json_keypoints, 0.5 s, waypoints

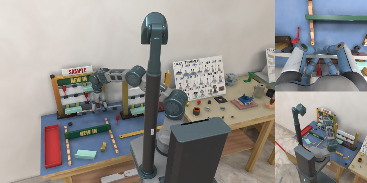R 568 304 118, 5 1 -100, 66 75 4, 20, tips 0 -16 152, 22 0 155, 0 23 156, -22 0 155. Base. Camera -700 415 1096, 80 -24 -55, -28 -96 2
{"arm": {"points": [562.8, 303.2, 238.2, 555.1, 289.2, 117.6, 581.5, 319.1, 119.0], "thumb": [0.0, -15.5, 151.8], "index": [22.5, 0.0, 155.3], "middle": [0.0, 23.4, 155.7], "ring": [-22.0, 0.0, 155.1]}, "base": [0.0, 0.0, 0.000]}

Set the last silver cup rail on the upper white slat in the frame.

{"arm": {"points": [501.2, 248.8, 337.0, 499.2, 240.3, 216.7, 515.6, 258.4, 217.7], "thumb": [0.0, -4.5, 145.3], "index": [-8.7, 0.0, 136.2], "middle": [0.0, -11.5, 132.8], "ring": [10.1, 1.0, 133.7]}, "base": [0.0, 0.0, 0.001]}
